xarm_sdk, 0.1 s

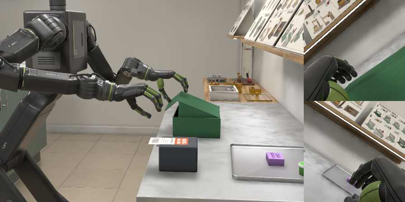R 425 -341 146, 61 19 -77, 77 8 63, 24, tips 15 27 124, 21 66 125, 4 67 125, -12 67 121, -28 69 109. L 483 68 138, 55 -1 -84, -84 2 -55, 63, tips 15 -6 124, 21 -83 126, 4 -84 125, -12 -84 121, -28 -87 109. Base. Camera 571 -1745 415, -10 98 -17, 99 11 0
right.set_servo_cartesian([425.4, -341.0, 146.0, 140.9, -5.5, 100.5])
right.set_gripper_position(213)
right.move_thumb(15.0, 27.5, 124.5)
right.move_index(21.0, 66.4, 125.3)
right.move_middle(4.2, 66.7, 125.3)
right.move_ring(-12.4, 67.1, 121.1)
right.move_little(-27.7, 69.2, 109.5)
left.set_servo_cartesian([483.0, 67.9, 138.0, -147.0, 0.1, -91.3])
left.set_gripper_position(557)
left.move_thumb(14.8, -5.7, 124.3)
left.move_index(21.0, -83.5, 125.7)
left.move_middle(4.0, -83.9, 125.3)
left.move_ring(-12.2, -84.4, 121.5)
left.move_little(-27.7, -86.6, 109.3)
base.move(0.0, 0.0, 0.0)

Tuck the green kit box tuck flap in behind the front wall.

right.set_servo_cartesian([425.5, -341.0, 145.8, 140.8, -5.5, 100.5])
right.set_gripper_position(212)
right.move_index(21.0, 65.9, 125.0)
right.move_middle(4.2, 66.8, 125.2)
right.move_ring(-12.4, 67.9, 122.0)
left.set_servo_cartesian([481.5, 67.9, 140.6, -151.0, 0.1, -91.3])
left.set_gripper_position(618)
left.move_thumb(14.8, -3.7, 124.3)
left.move_index(21.0, -87.5, 125.7)
left.move_middle(4.0, -88.2, 125.3)
left.move_ring(-12.2, -88.4, 121.4)
left.move_little(-26.7, -88.6, 109.3)
base.move(0.0, 0.1, 0.0)
